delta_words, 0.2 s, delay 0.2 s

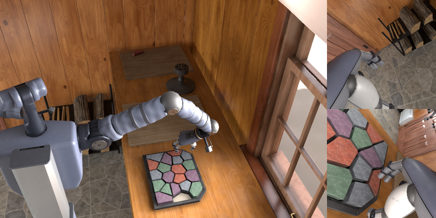R 105 1252 1172, -5 95 30, -100 -3 -7, 62, tips 15 8 124, 24 85 126, 6 86 126, -10 40 63, -22 39 57. L -643 1197 1268, 0 100 0, 34 0 -94, 85, tips 15 3 125, 24 -97 125, 6 -97 126, -10 -40 66, -21 -39 59. Base. Camera 2143, 0 64 76, 100 0 0

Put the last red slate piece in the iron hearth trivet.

R left 47 up 12 away 88 tipnear 6 cw 19 open 1t500500500i500500500m500500500r500500502l500500502 L right 0 open 1t500500500i500500500m500500500r500500500l501500499 B500500500
